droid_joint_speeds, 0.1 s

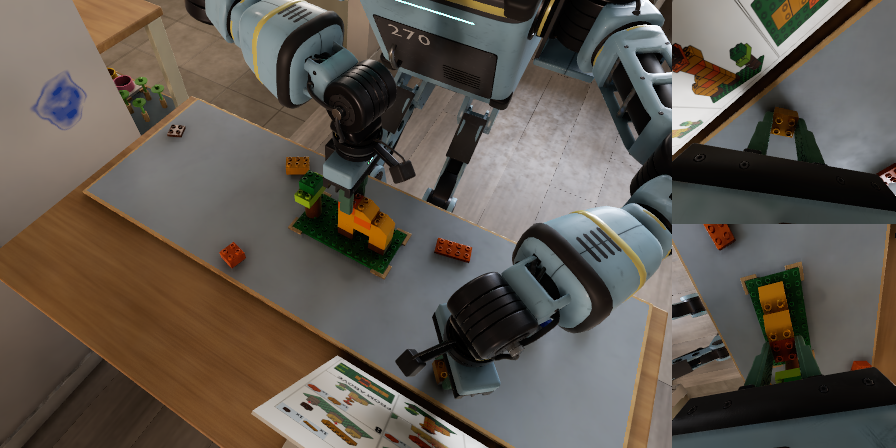R joints 135 6 -98 88 99 -83 -10, 496 40 113, 0 0 -100, 100 1 0, 30. L joints 122 38 -96 70 90 -82 -18, 641 293 30, 0 0 -100, -77 -63 0, 30. Torso joints 266. Base. Camera 877 240 660, -49 -29 -82, -53 85 1

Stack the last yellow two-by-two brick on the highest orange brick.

[0.00, 0.02, 0.00, 0.03, -0.01, 0.01, 0.01, 1.00, 0.03, 0.03, 0.01, 0.07, 0.00, -0.03, 0.03, 1.00, -0.001, 0.000, 0.000, 0.00]
